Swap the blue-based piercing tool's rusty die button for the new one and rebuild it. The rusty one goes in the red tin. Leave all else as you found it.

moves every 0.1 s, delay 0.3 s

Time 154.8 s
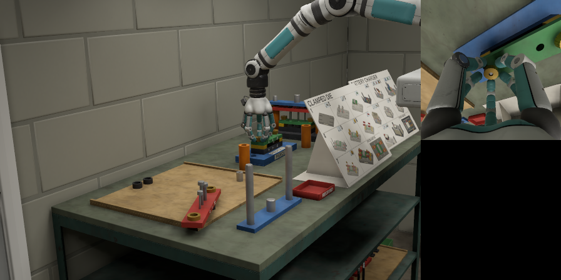C514 R536616726500600499590499456034t500475646i524493647m515520647r486520647l476492647e601497671

R501499500500484500500t500504500m499500500
R501499500500468500500t500509495i486505492m490487491r509488491l514505491
R501499500500454501500t500520486i470509478m481473477r519475477l530510477
R502499500500448501500t500523484i466510473m479470472r522471472l534512472
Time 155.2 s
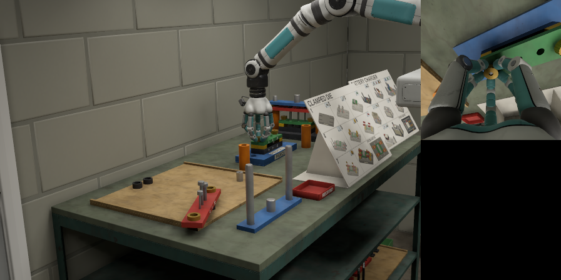C514 R536616726501600499595499467025t500480646i519494647m512517647r488516647l481493647e600497671

R501497500500447500500t500526480i461511465m475467465r524468465l537515465
R501497500500447500500t500533472i455513452m472462452r528463452l543519452
R501497500500447501500t500534470i454513449m471461448r530462448l544520449
R502497500500446501500t500534469i454512447m471460446r531461445l544522447
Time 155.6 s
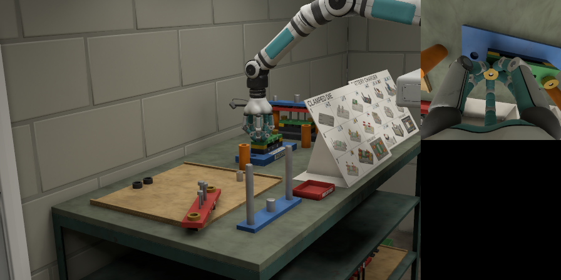C514 R536617726501600500594500534020t500483644i517495645m511514645r489514645l484492645e600497671

R502496500500446500500t500534469i454512446m471460445r531461444l543522446
R501496500500447500500
R501496501500447500500i453511446m470460444
R501496501500448501500
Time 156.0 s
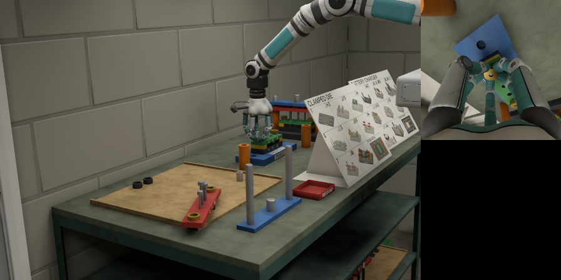C514 R535617726501600500540500591019t500484643i517497645m511514645r488514645l485492644e600497671

R501496501500449501500
R501496501500449500500t500534470l543523446
R501496501500449500500
R501496501499449500500
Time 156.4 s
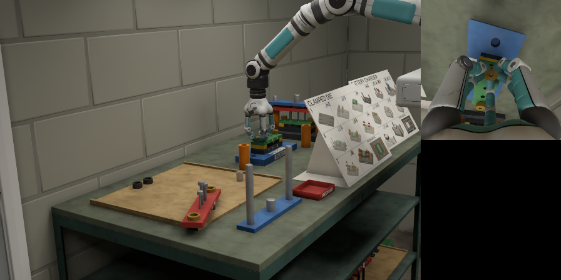C514 R536617726500600501464499593019t500484643i517497645m511514645r488514645l485492644e600496671

R500496501499449500500
R500496501500449500500
R500496501500449500500
R500496500500449500500i453510446r531461443l543524446
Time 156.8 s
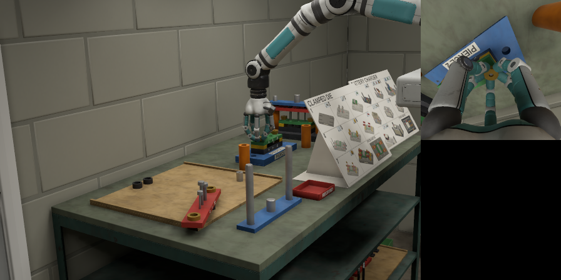C514 R536617726500600500409500542019t500484643i517497645m511514645r489514645l484493645e601496671

R500496500500449500500
R500496500500449500500
R500496499500449500500l544520447
R500496498501450500500t500533471i455516447m462468445r524456442l546509448
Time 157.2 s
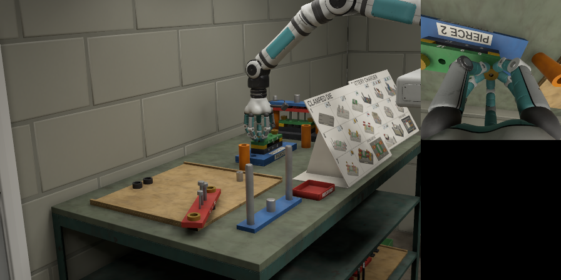C514 R536617726499600500406499467019t500484643i517496645m512514645r490515645l484494645e601496671

R499496496501450500500t500531472i463523452m467482460r502463466l530481476
R498499495500448500500t500528476i465521458m467483464r500467473l522492481
R499501496499447500500t500494503i504508502m490514506r479500511l484494513
R500502496499447499500i503509502r481500511l485497512
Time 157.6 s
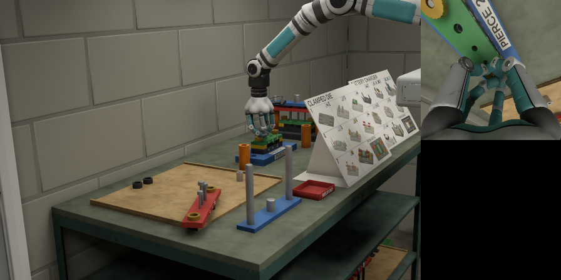C514 R536616727499600500455500411015t500489641i508488641m516494637r516510632l504507630e601496671

R500502496500447499500t500490505i511506505m495519508r478507512l479494513
R500504496500455500500t500498501i500509499m491509502r489499504l492498504
R500505496499476500500t500502500i496507498m490504500r493498502l497500502
R500506496499493500500t500504498i494505496m489498497r497496500l502502500
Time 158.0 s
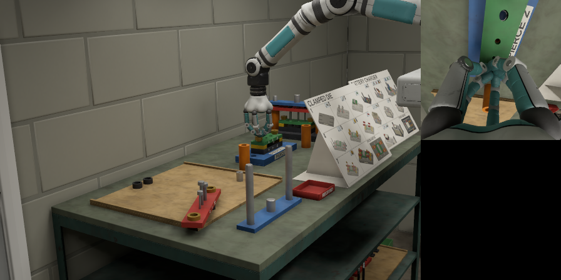C514 R536615727500600500532500405011t500484643i512489644m514501642r503509640l496498640e601496671

Rt500503498i494504496m489497496r499495499l503503499
Rt500503498i495504496m488496495r499494498l504503498
Rt500504499i494504496m488495494r500494498l505503498
R500499500500500500500t500504498i493504495m487494493r501493497l506503497
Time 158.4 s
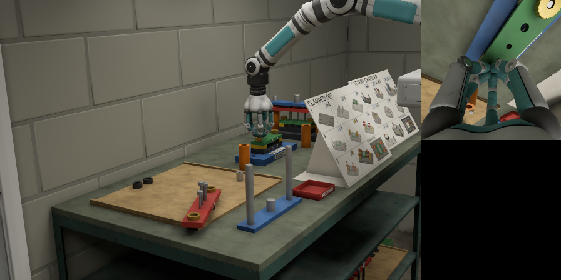C514 R536614727500600500560500420011t500484644i511494643m514507645r499508641l493496641e601496671

Rt500504498i492505495m486493493
Rt500505497i492504494m487491491r502492495l507504495
Rt500505497i492504495m487490491r503491495
R500500497t500506497i491504494m486489490r504490494l508504494
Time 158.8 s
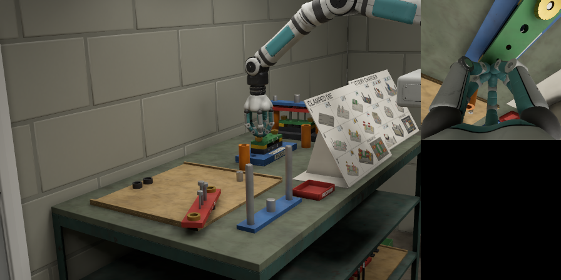C514 R536614728501600500561500421009t500486643i510495642m512508645r499507642l494497642e601497671

R499502495t500496504i508499505m500507502r492508505l487498505
R498505492500502501500m501508503
R498507491499503501500m500509503l488498505
Rm498507502r492506505l490498505
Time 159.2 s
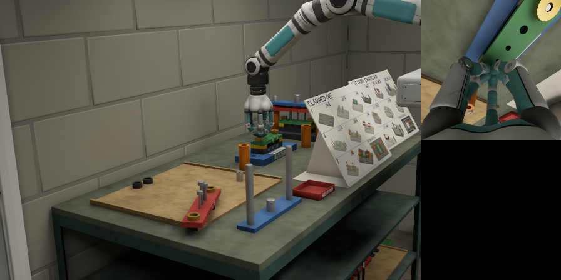C514 R536614728501600500561500421007t500486643i509495642m512508645r500507641l494497641e601496671

R501508495499501500500m497507502r491507506l489498506
Rm496507501r489508506l488498506
Rm495506501r487509507l487498507
R500499499500500500500m494504500r485510507l485497507
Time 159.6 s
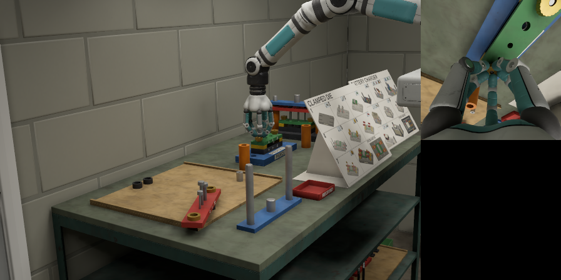C514 R535614727499600501559501420016t500482647i517495647m515513647r498510642l490496642e601496671

Rr483511508l484497508
Rm499497499r486510506
R502503498m501495499l502500499
Rm502495499l507501497
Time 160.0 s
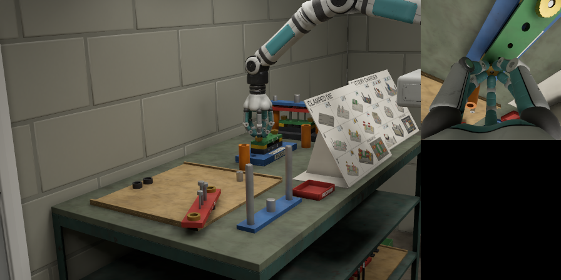C514 R535613727499600501560501420022t500482647i517495647m509520648r490514646l481494647e601495671

R501499499500500500500
hold
Rm500498499r498503501l502501499
Rm500499500r507496498
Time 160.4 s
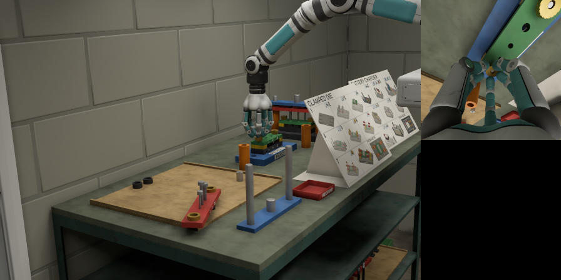C514 R535613727499600501560501420022t500482647i517495647m511516647r487515647l480494648e601495671

Rr509494497
Rt500499500i501500500m500501500
R502504498500502500500t500496500i504499500m503504500r501500498l496499500
R503510495499505500500t500493500i507498500m505507500r497505499l493497500
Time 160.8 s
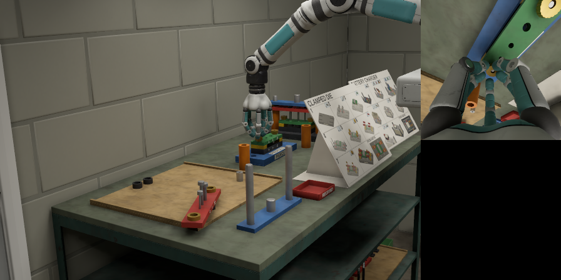C514 R535613727499600501560501420025t500482647i517495647m511514646r484519649l482495647e601495670

R503511494499506500500t500493500i507497500m506509501r496506499l493497500
R502509496499505500500m506513504r497505500l495498500
R502507498499508500500i503499500m506515506
R502506498500514500500m507517508
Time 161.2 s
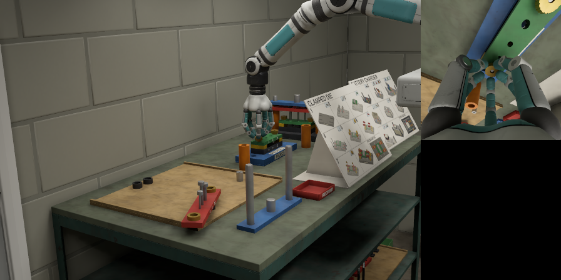C514 R535614726499600500557501418026t500477647i521493647m512512642r487518647l478493646e601495671

R503506497500526500500m507519508
R503506497499540500500m508521509
R503506497499549500500m508522510
R503506497500552500500m510523510
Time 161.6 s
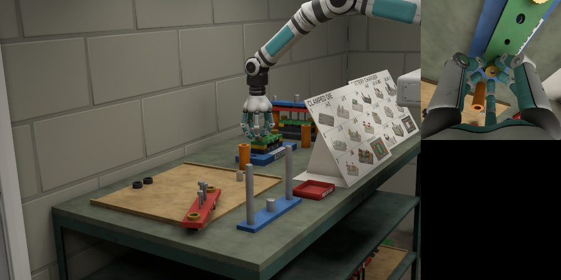C514 R535614726499600501542501409032t500474647i525492647m513513641r484522647l475492647e601496671

R503506496500552500500m511524510
R502507495499552500500m512526510
R502507496499551500500m511522509
R501500500500551500500m498494498
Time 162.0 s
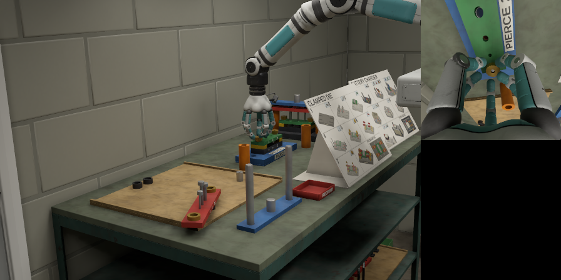C514 R535614727499600501472501404033t500474647i525492647m512515642r484522647l475492647e601496671

R502498500500551500500m494485496
R502499499500551500500m494485495
R501499499500551500500
R501499500500552500500
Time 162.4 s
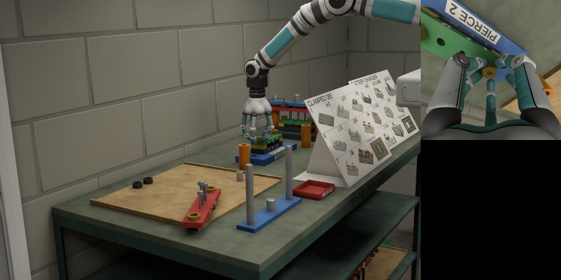C514 R535616725500600500413500451045t500474647i525492647m520533650r484522647l475492647e600496670

R501499500500553500500
R502499500500553500500
R501499500500553500500
R501499500500553500500
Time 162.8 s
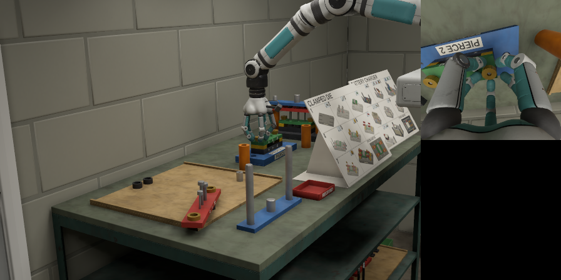C514 R535616725501600500404501527038t500474647i525492647m516522647r484522647l475492647e600497670

R501499500500553501500
R501498500500553501500
R502498500500554500500
R502499500500554500500
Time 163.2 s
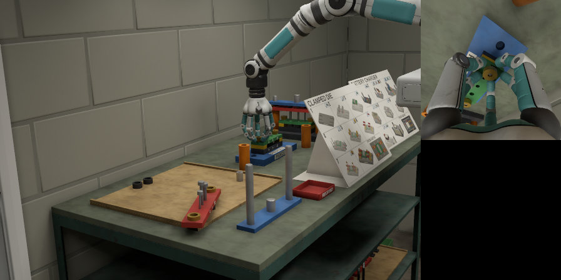C514 R535616725501600500452501588038t500474647i525492647m516522646r484522647l475492647e600497671

R501500500500553500500
R501499500500553500500
R501499500500553500500
R501499500500553500500
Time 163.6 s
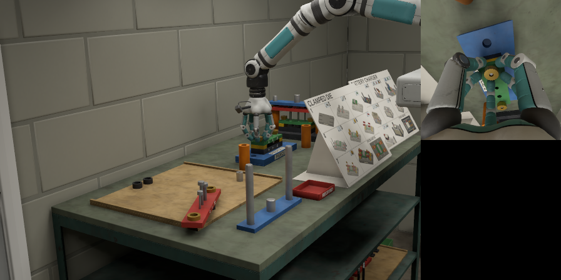C514 R535616725500600500530500595038t500474647i525492647m516522646r484522647l475492647e600497671

R502499500500553500500
R502499500500554500500
R501499500500553500500
R501499500501552500500
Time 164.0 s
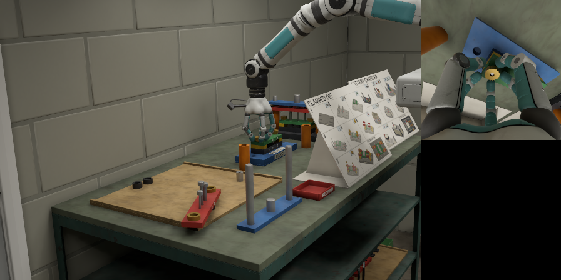C514 R535616725500600499590500544038t500474647i525492647m516522646r484522647l475492647e600497671

R501499500501546500500
R501499499500527500500
R502499499500509500500
hold
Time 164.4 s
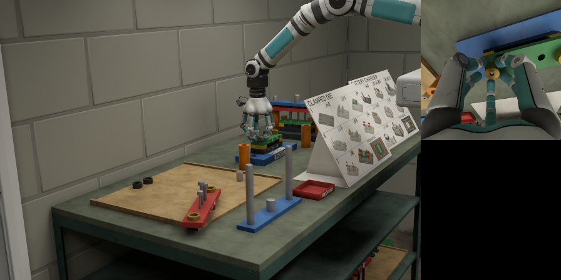C514 R535616726500600500595500468038t500474647i525492647m516522646r484522647l475492647e600497671

hold
hold
hold
R501500499
hold
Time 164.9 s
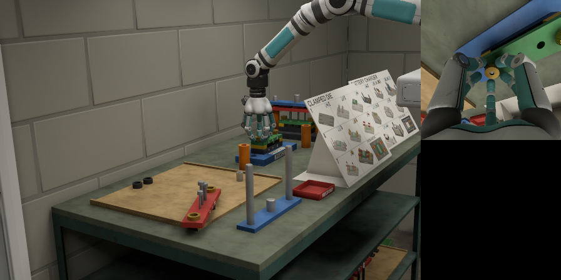C514 R535616725500600500589500454038t500474647i525492647m516522646r484522647l475492647e600496671

R501499499
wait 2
Rt500501500
R501499500500498501500t500504500i496501500m498497500r502497500l503501500
R501499500500497501500t500505500i495502500m497496500r503496500l505502500
R501499500500496500500t500506500r503496500
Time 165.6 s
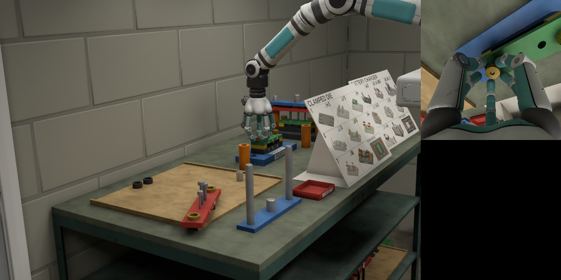C514 R535616725500600500589500454038t500474647i525492647m516522646r484522647l475492647e600496670

R501499500500494500500t500505500i499500500m497496500r503496500l505502500
R501499499500490500500t500501499i498500499m499499499r501499499l501500499
R501499499500484500500t500510494i483505491m491487492r509487492l515505492
R501499500500469500500t500519488i471509481m484476482r516478482l526508482
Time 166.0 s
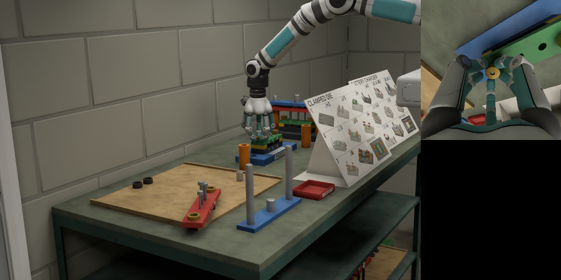C514 R535616725499600500590500457029t500479647i522493647m514519647r487519647l478493647e600496671

R501499500500455500500t500526482i462512470m478469471r520472473l532510473
R500498499500448500500t500532474i455513456m475462457r525467460l539512461
R500497499500446500500t500536469i452513448m474459450r527464453l542513454
R499497500500446500500t500537467i450513444m481457452r528464450l543511452
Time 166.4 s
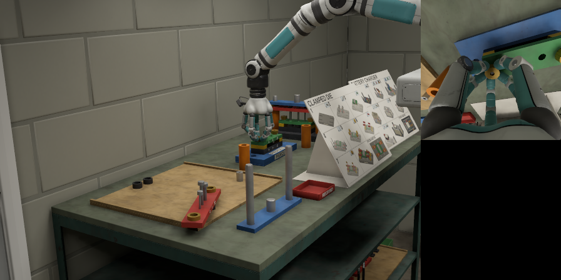C514 R535617725500600500599500485021t500482645i521495646m511518646r490513644l484495644e600496671

R499497500500447500500t500536466i450511444m485457454
R499496499500447500500m487457455
R499496499500446500500i450508444m488456455l542513452
R498496499500446500500
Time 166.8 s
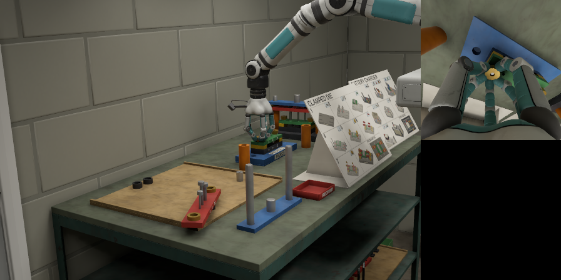C514 R536617725500600500580500560018t500484644i520499645m499518642r488511643l486497643e600497671

R498496499500446500500t499536467i450508443m490455455r530466451l542513452
R497496498500446500500
R497496498500447500500
R497496497500447501500t499536467i450508442m491454456r531467451l542513452
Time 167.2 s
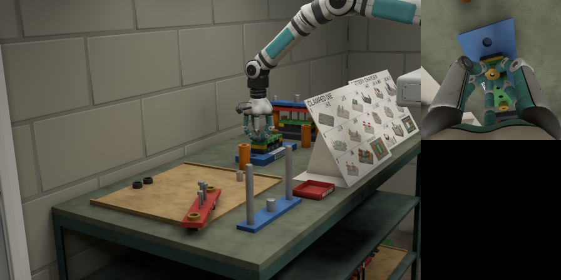C514 R536617726501600500513500599018t500484644i520499645m499518642r488511643l486497643e600497671

R497496497500446501500t499536467i450508441m492454456l542514452
R497496496501446500500t498536467r531467452
R497496496501446500500t498536467m492454456
R498496495500447500500t498536467i450509440m493454456l542511453
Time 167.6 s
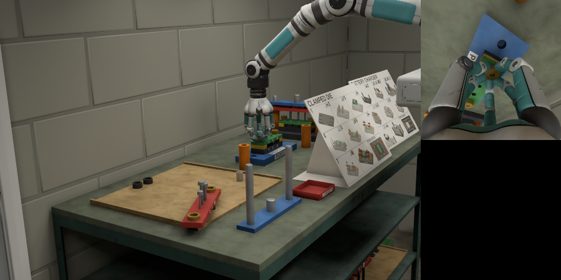C514 R536617726501600499438501578018t500484644i520498645m499518642r488511643l485497643e601497671

R499496494500449500500t498537467i451510444m492454457r529467454l543504455
R500497494500449500500t500538466i452516445m480460451r526464450l544501452
R502497493500449500500
R503497493500449501500
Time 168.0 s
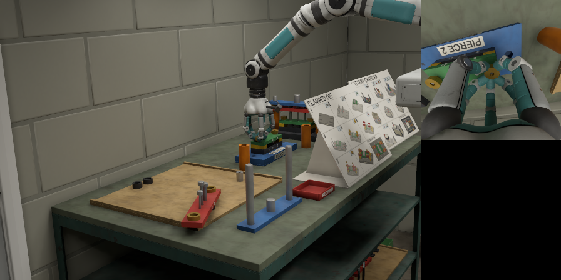C514 R535617727501600500400501509017t500482644i519493645m503516642r491512643l486504642e600497671

R503497494500449501500
R503497495499449500500
R503497496499449500500
R503497496499449500500r525466452l542503453
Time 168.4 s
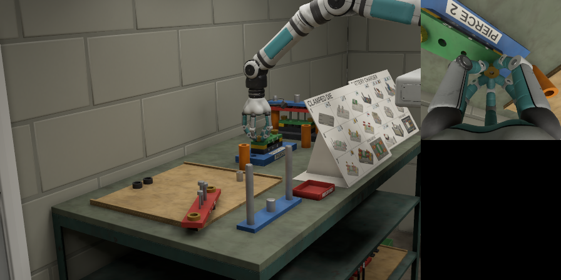C514 R535617726500600501422501438016t500481645i520492645m503515642r492510642l487502642e600496670

R503497497500449500500
R503497498499449501500
R503497499499449500500
R503497500499459500500
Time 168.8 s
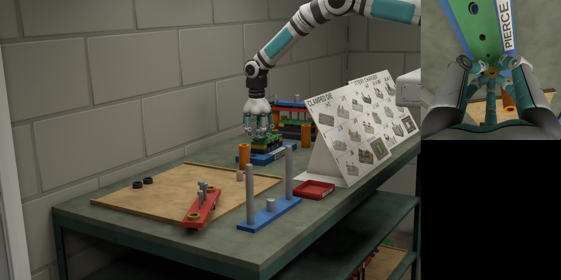C514 R535617725500600501487501401016t500481645i521492646m503515642r493510642l487502642e600496670

R502497500499479500500
hold
Rt500538468i451516447m481462454r524466454l541503456
Rt500534474i454515456m483465463r522469463l537502465
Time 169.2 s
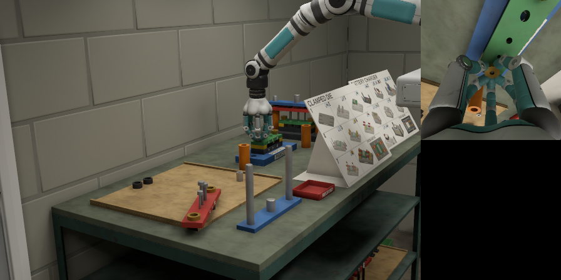C514 R535617725500600501555501417016t500481645i521493646m503515642r493511642l487503641e600496670

Rt500521487i470510480m489478482r514480482l523502483
R502497501499503501500t500502499i496501499m499497499r502498499l503500499
R501497501499505501500t500499500i500501500m501500500r501500500l500499500
R501497500499505500500i500500499r501500500
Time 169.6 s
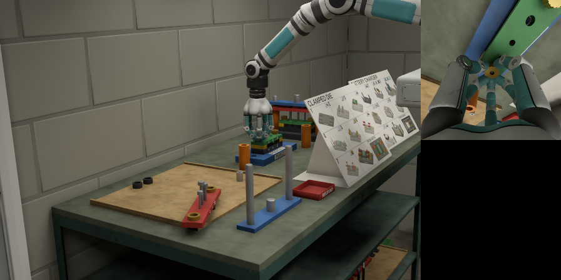C514 R535617725500600501559501419016t500481645i521493646m503516642r493511643l487503641e600496670

R502498500500507500500t500500499i500500499m500499499r501499498l500500499
R502499500500511500500t500500499m500499499r500500498l500500499
R502499500500521500500t500498499i501500499m501500499r500501498l499499499
R501499500500536500500
